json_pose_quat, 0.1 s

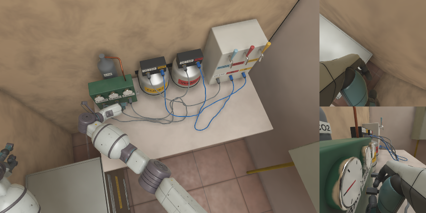R 892 -278 63, 41 -42 -81, -53 -83 16, 13, tips 24 35 133, 26 82 135, 8 54 92. L 896 231 303, 68 -44 -58, 28 -58 77, 16, tips 24 -32 133, 25 -84 135, 9 -54 93. Base. Camera 363 -176 1243, 29 -23 -93, -63 -78 0
{"right": {"position": [0.892, -0.278, 0.063], "rotation": [0.156, 0.920, -0.242, 0.266], "gripper": 0.013, "thumb": [0.024, 0.035, 0.133], "index": [0.026, 0.082, 0.135], "middle": [0.008, 0.054, 0.092]}, "left": {"position": [0.896, 0.231, 0.303], "rotation": [0.358, 0.843, 0.286, 0.283], "gripper": 0.016, "thumb": [0.024, -0.032, 0.133], "index": [0.025, -0.084, 0.135], "middle": [0.009, -0.054, 0.093]}, "base": [0.000, 0.000, 0.000]}

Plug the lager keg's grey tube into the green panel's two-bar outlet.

{"right": {"position": [0.882, -0.274, 0.072], "rotation": [0.156, 0.920, -0.241, 0.267], "index": [0.026, 0.081, 0.136], "middle": [0.008, 0.055, 0.096]}, "left": {"position": [0.896, 0.231, 0.304]}}
